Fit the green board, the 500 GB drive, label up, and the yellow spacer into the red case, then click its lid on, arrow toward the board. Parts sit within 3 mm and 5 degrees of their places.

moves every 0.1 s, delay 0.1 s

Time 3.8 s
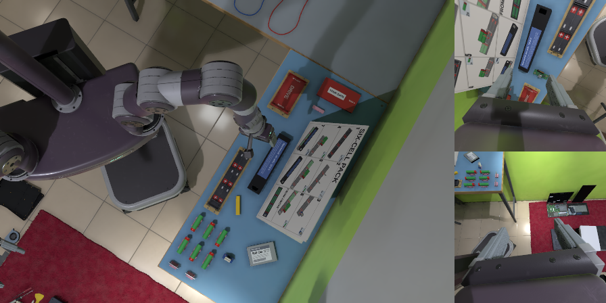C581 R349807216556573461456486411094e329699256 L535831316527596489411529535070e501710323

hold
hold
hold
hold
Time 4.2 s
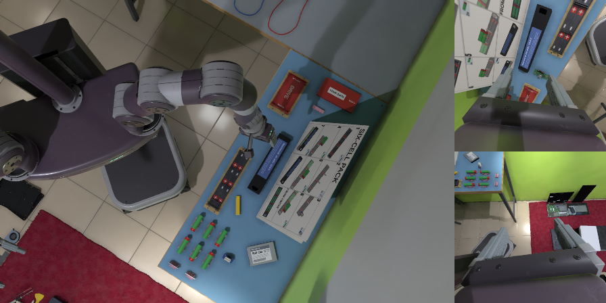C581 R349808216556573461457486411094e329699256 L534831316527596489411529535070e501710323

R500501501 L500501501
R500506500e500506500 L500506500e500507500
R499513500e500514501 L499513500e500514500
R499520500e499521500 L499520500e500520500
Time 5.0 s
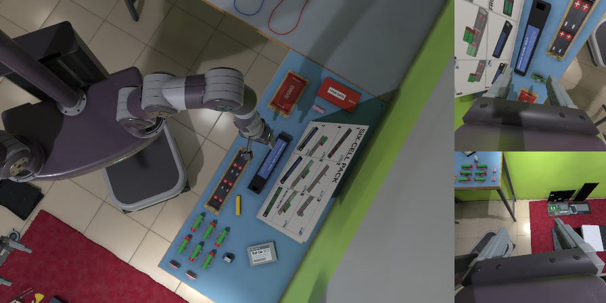C581 R349819216556573461457486411094e328710255 L535843316527596489411529535070e502721323

R499521500e500522501 L500521501e500522500
R499522500e500523500 L500522501e500523500
R499522500e500522500 L499521500e499522500
R500519501e501520502 L499519500e498520500
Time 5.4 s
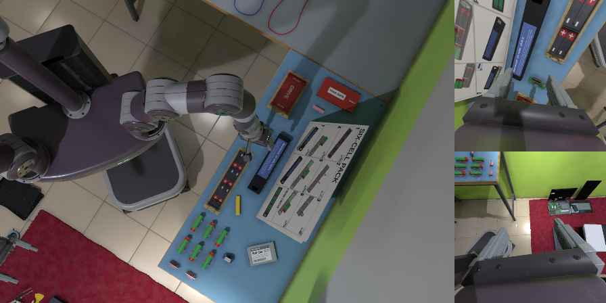C581 R349829216556573461457486411094e328720255 L535852316527596489411529535070e502731323

R500514501e503516505 L500514500e497515500
L500507501
R499501500
hold
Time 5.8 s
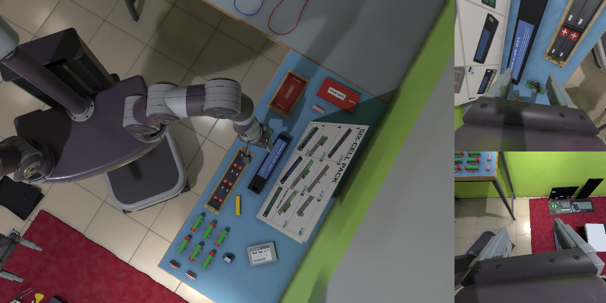C581 R349835216556573461456486411094e329727256 L535859316527596489411529535070e501737323

L499500500
hold
hold
L500498501501500501500
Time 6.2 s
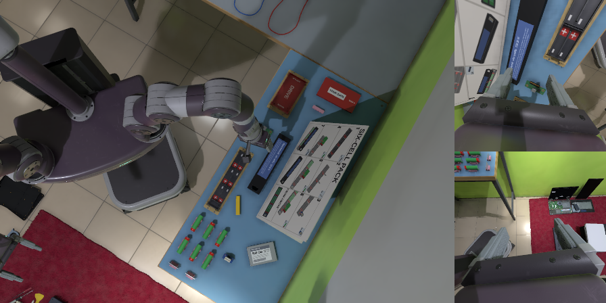C581 R349835216556573461457486411094e329727256 L535859316527596489411529535070e502737323

L500497502503500502500
L502495505508501505500
L505492509512502509500
L507492514515502512500
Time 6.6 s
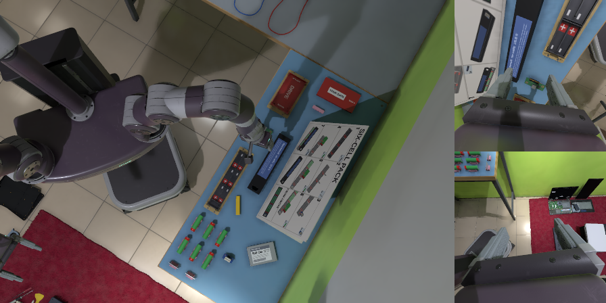C581 R349835216556573461457486411094e329727256 L535857318522597497410522538070e501736322

L508495519515502515500
L511499523511502515500
L512506526506501515500
L511513526497501513500
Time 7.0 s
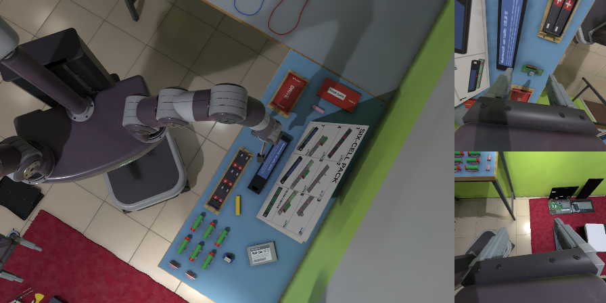C581 R349835216556573461457486411094e329727256 L539856326501599513409495542070e505738320

L510518523488500510500
L506520518482501507500
L500519511479502505500
L495515504479503503500
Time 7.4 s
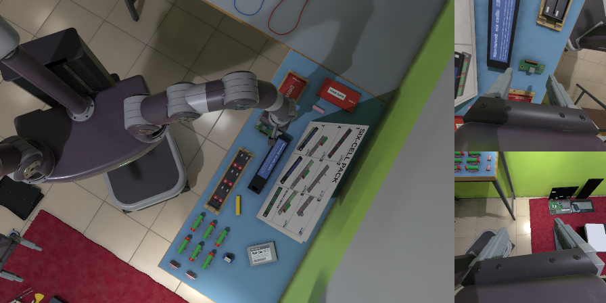C581 R349835216556573461457486411094e329727256 L543864334486599494411490545070e513748332

L490511499481504502500
L490507497487503501500
L493503498493502500500
L495501499
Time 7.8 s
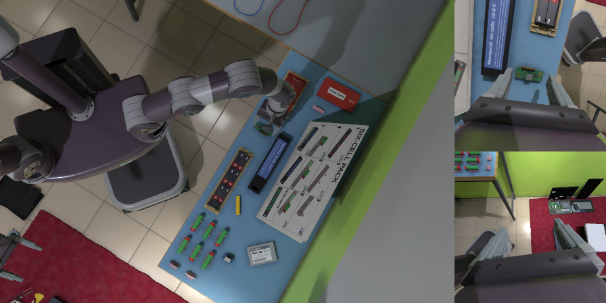C581 R349835216556573461457486411094e329727256 L540868334483594472414499550070e515755342

hold
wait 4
L499498500
hold
hold
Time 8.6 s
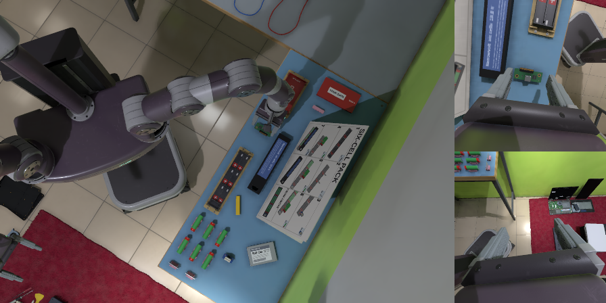C581 R349835216556573461457486411094e329727256 L539868334483594471414500551070e515756343

hold
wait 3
L500502499500500500479
L500505498500500500460
L500508498500500500473
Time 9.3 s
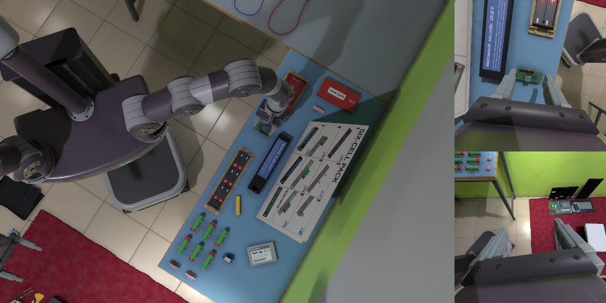C581 R349835216556573461457486411094e329727256 L539869333483594471414500551040e515756343

L501511499
L500512500
L499510500
L499506500
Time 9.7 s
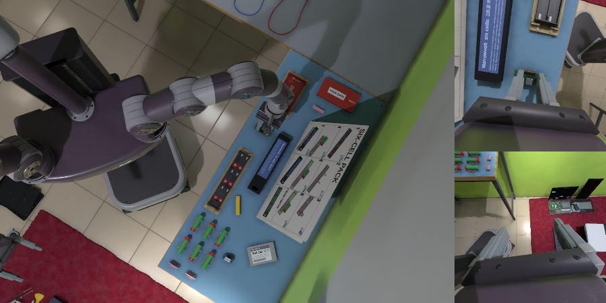C581 R349835216556573461457486411094e329727256 L539874333482594471414500551028e516760343

hold
L499500500
hold
L500499500500500500472
hold
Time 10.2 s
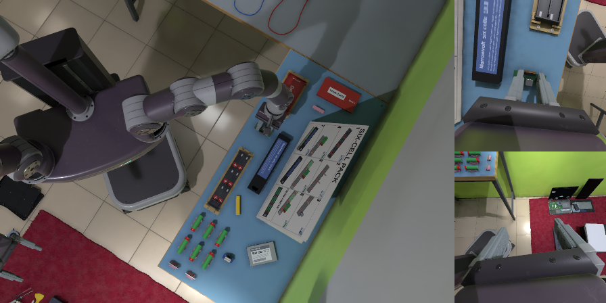C581 R349835216556573461457486411094e329727256 L539875333483594471414500551028e517761343

L499499500
hold
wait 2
L499493500
L500486500
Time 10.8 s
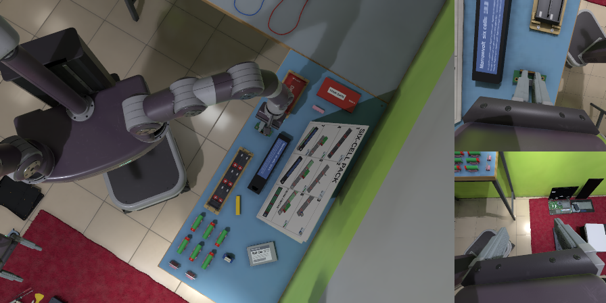C581 R349835216556573461457486411094e329727256 L539875333483594471414500551013e517761343

L502478501500502498500
L504473502501504496500
L510472504502510491500
L518475507504518486500
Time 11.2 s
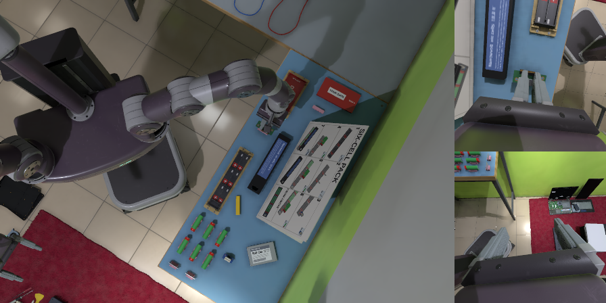C581 R349835216556573461457486411094e329727256 L540867333485595472415502553013e514754342

L524482510506525482500
L525489512508530480500
L524493512510533481500
L521495512511534484500
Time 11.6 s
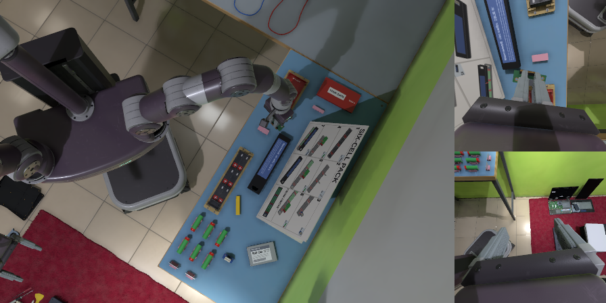C581 R349835216556573461457486411094e329727256 L549859338501598482441515579013e510747340

L518495512512535487500
L516496512513536489500
L513496512514536491500
L510497512515536494500
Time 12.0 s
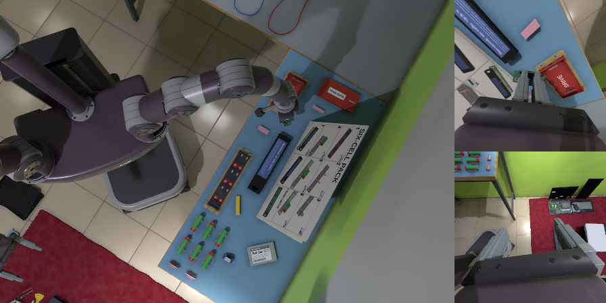C581 R349835216556573461457486411094e329727256 L558858343515599495492507599013e510745339

L507497511515537497500
L505498510515537499500
L504499510515537500500
L502500510515536502500
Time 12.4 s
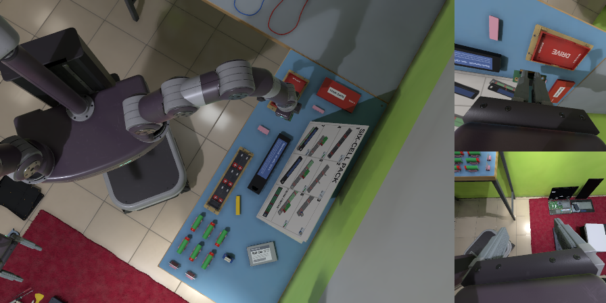C581 R349835216556573461457486411094e329727256 L561857348521598506546485587013e510745338

L501501510514536504500
L499501510514537506500
L498502510514537507500
L497503509514536507500
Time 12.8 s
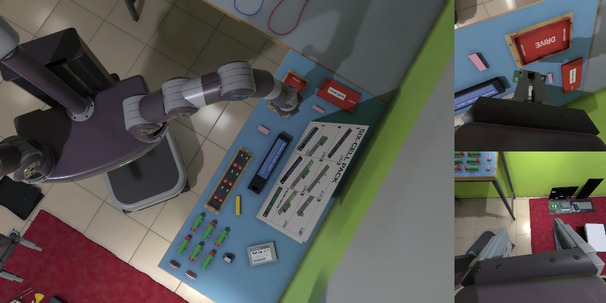C581 R349835216556573461457486411094e329727256 L562857352521597514586475545013e510746337

L496504508514536508500
L494506508514535509500
L493511508513534510500
L493516508512532510500
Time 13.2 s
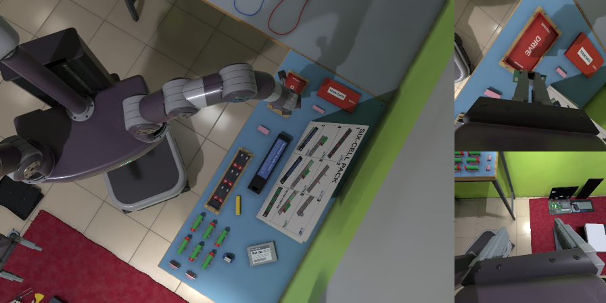C581 R349835216556573461457486411094e329727256 L561860356519596523598483489013e511748337

L494518506509525507500
L495518504506517505500
L497513502504509503500
L498508500
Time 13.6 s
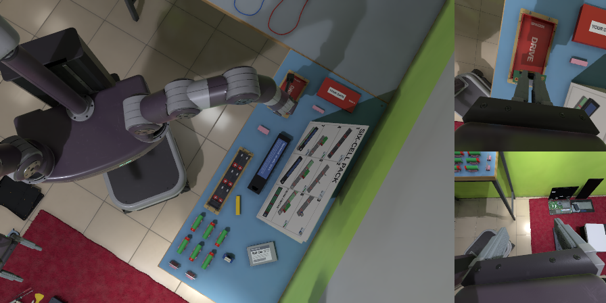C581 R349835216556573461457486411094e329727256 L558867358517594528588498453013e514754337

L499504500
hold
hold
hold
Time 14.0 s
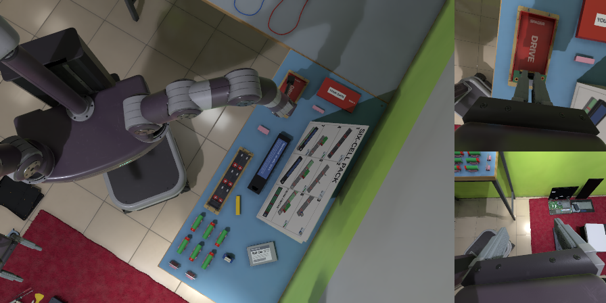C581 R349835216556573461457486411094e329727256 L558870359517594530586500449013e515756337

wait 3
L499500500500500501500
L498502501500500502500
L498503501501500503500
L498504502501500504500
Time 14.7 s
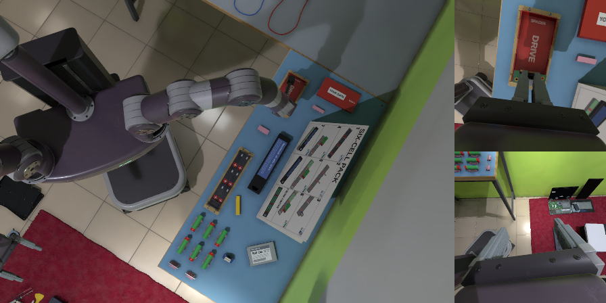C581 R349835216556573461457486411094e329727256 L558871359516594530586502449013e515757337

L498504501501500503500
L498504501501500502500
L499503500
L500501500
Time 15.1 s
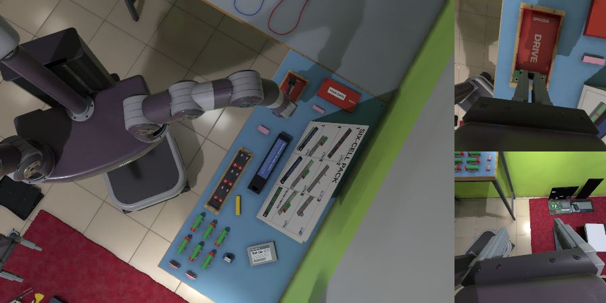C581 R349835216556573461457486411094e329727256 L557873359511594531586507449013e517759337

L500500499
L500500499499500499500
L500501500498500497500
L499502500497500495500
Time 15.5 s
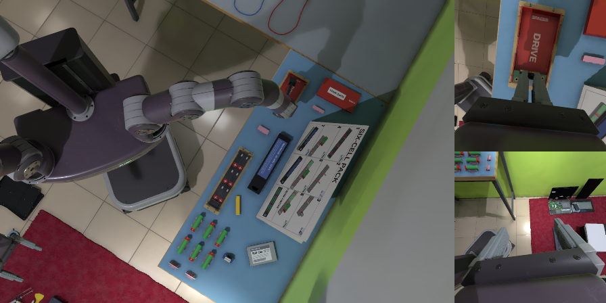C581 R349835216556573461457486411094e329727256 L558873359512595530586505449013e517760336

L499503500497500496500
L499503499
L499504500499500499500
L499503500
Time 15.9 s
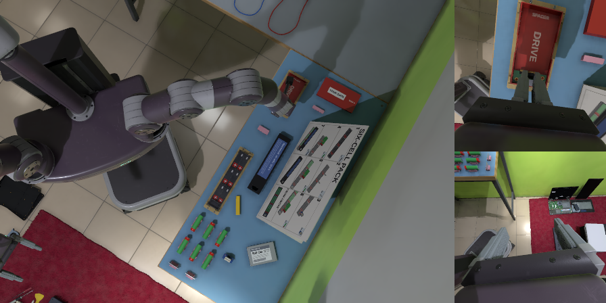C581 R349835216556573461457486411094e329727256 L557875359516595528586500449013e516760338

L498502500
hold
L499501500500500500500
L499501500
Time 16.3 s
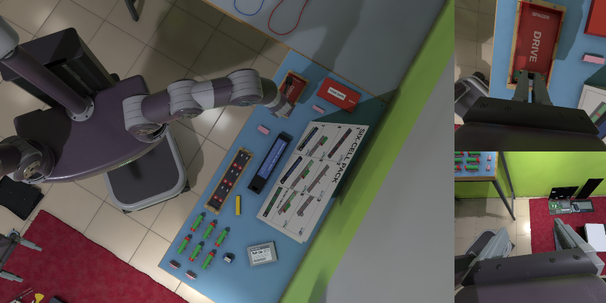C581 R349835216556573461457486411094e329727256 L557876359517595528586500449013e516761338

hold
hold
L499500500500500500513
hold
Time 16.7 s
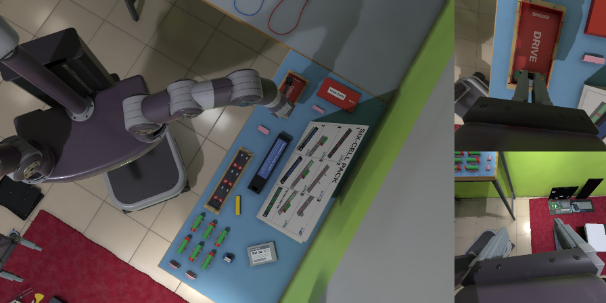C581 R349835216556573461457486411094e329727256 L557876359517595528586500449016e516761338

hold
L499497500
L499492500
L500485499
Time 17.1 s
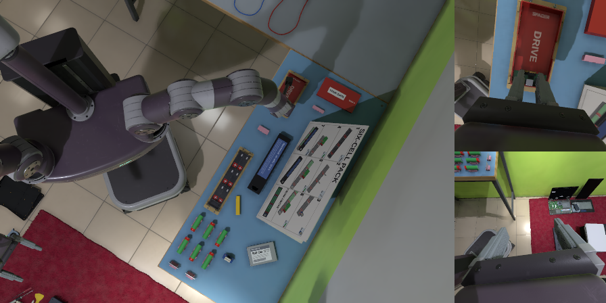C581 R349835216556573461457486411094e329727256 L557875359517595528586500449026e516761338

L500477496499499499500
L500472490498497498517
L499471475496492496500
L499473459493486494540
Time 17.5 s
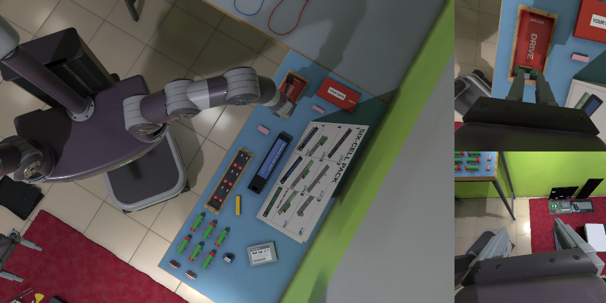C581 R349835216556573461457486411094e329727256 L558867357518595527587498451026e514753336

L496480446491482492500
L493487439490479492540
Re500500501 L490490436490477492540e492487464
L487491436490477493532
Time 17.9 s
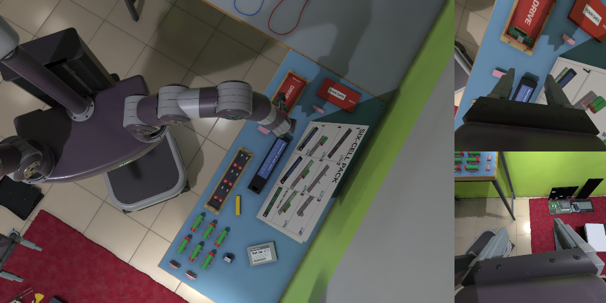C581 R349835216556573461456486411094e329727256 L556858333523595521596481479072e509745324

L484492436490477494500
L481493437490476494500
L479493437490475495500
L477493436491474495500
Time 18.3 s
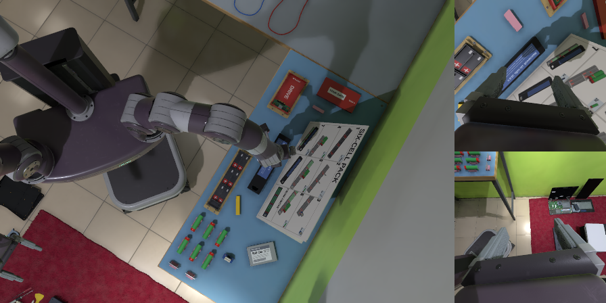C581 R349835216555573461457486411094e329727256 L550854306527595517594471516094e503741308

L475494436491474495500
L475495437491474496500
L475496438491474496500
L475497439491473496500
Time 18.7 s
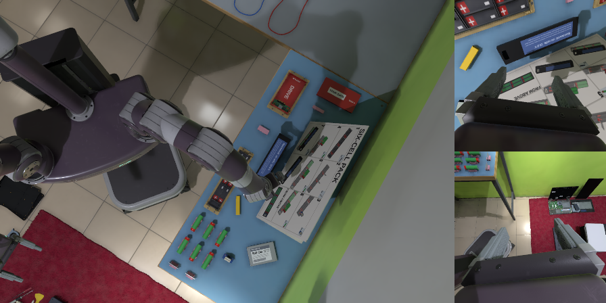C581 R349835216555573461457486411094e329727256 L540852279527595517578468554094e495740293

L475499438491472495500
L477500439491472495500
L480502440490472495500
L484505441489471494500
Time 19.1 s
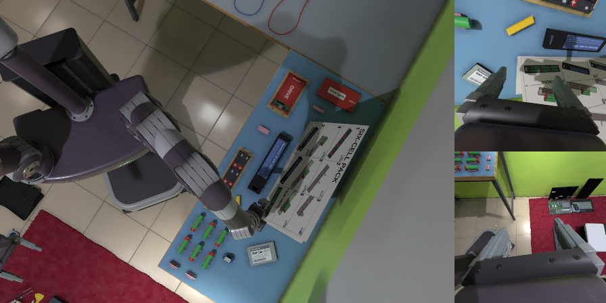C581 R349835215555573461457486411094e329727256 L531851253528594517546471584094e486744278

L490509444489471494500
L498513448488472494500
L510520457487474494500
L520527465486476494500
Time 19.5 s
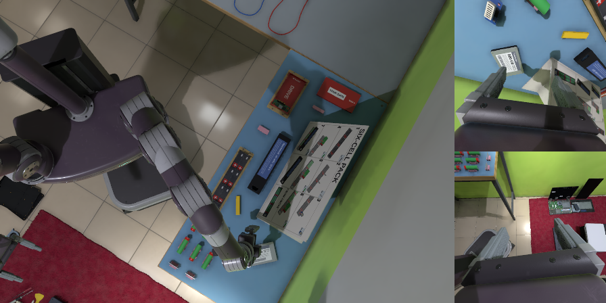C581 R349835215556573461456486411094e329727256 L529856229530594515505483598094e483756266

L523528477488482495500
L521526488491489496500
L513518495495495497500
L505510499
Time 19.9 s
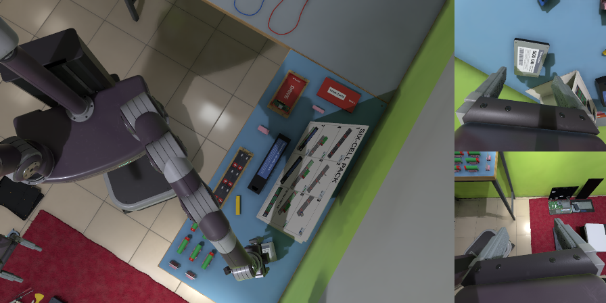C581 R349835215556573461457486411094e329727256 L537866221533594510481496598094e486773262

L501504500
hold
L500499501499500500500
L500499501
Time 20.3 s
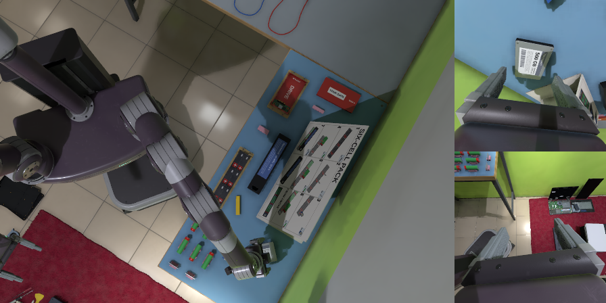C581 R349835216556573461457486411094e329727256 L538869220534594509480498598094e487776262

hold
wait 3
L500499502
hold
hold
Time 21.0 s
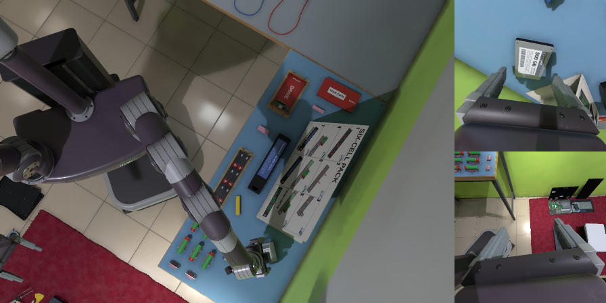C581 R349835216556573461457486411094e329727256 L538869220534594509480498598094e487776262

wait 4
L501502500499499500496
L502505500499499500492
L502509500499500500500
L501512501498500500500
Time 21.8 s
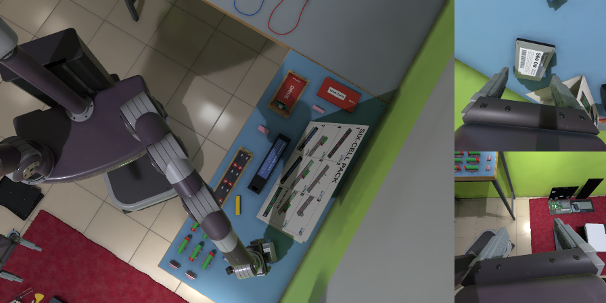C581 R349835216556573461457486411094e329727256 L539871220534594508479499598086e487777262

L501513501
L500512501
L500507501500500500500
L500502501
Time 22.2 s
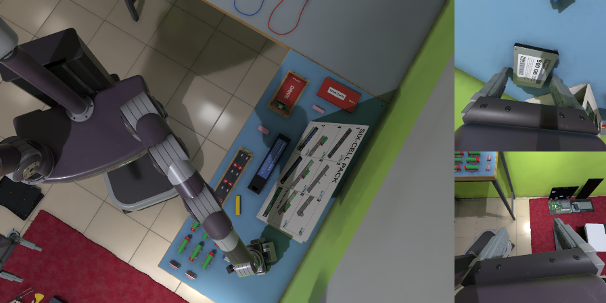C581 R349835216556573461457486411094e329727256 L539876220533594507479500598086e488782262

hold
hold
L499499501500500500469
hold
hold
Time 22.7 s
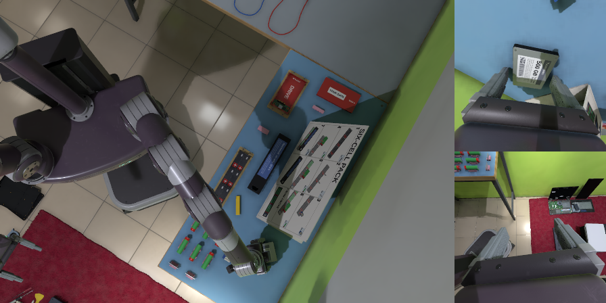C581 R349835216556573461457486411094e329727256 L539877220533594507479500598086e488782262

hold
hold
hold
L500493501
L500485500
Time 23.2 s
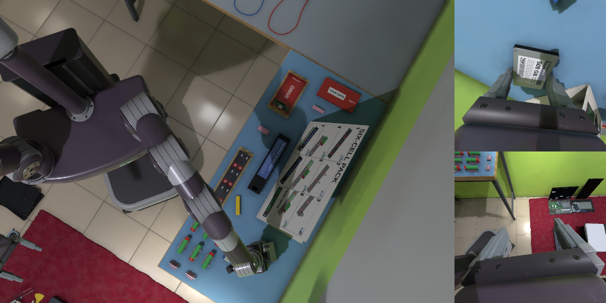C581 R349835216556573461457486411094e329727256 L539877220533594507479500598070e488782262

L498476500500502501500
L495468501500504501500
L488461503500510502500
L481458505500516504500
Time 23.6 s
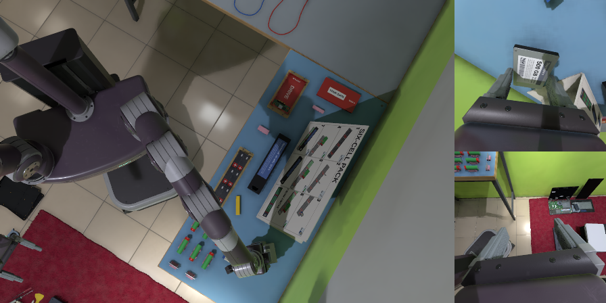C581 R349835216556573461457486411094e329727256 L539868220533594506482500598070e487774263

L477461510500521505500
L477467515500524505500
L479471520501526505500
L482473524501526504500
